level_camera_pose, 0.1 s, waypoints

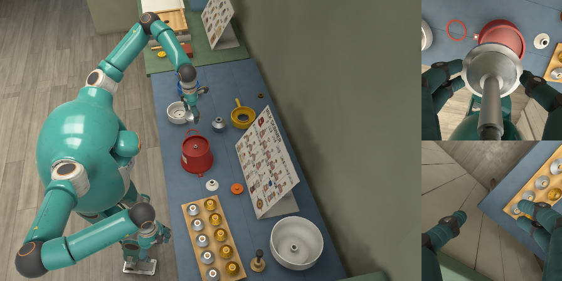R -225 1144 476, 0 100 1, 54 -1 84, 64, tips 0 -41 145, 12 40 147, -12 40 147. L -126 1174 1095, 1 100 0, 38 0 -93, 65, tips 0 42 145, 12 -41 146, -12 -40 146. Base. Camera 1470, -3 78 63, 100 4 0
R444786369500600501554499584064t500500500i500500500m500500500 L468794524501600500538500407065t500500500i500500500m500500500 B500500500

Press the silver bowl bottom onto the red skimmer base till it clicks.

L468826516500600500536500407051t500463489i500534492m500533492
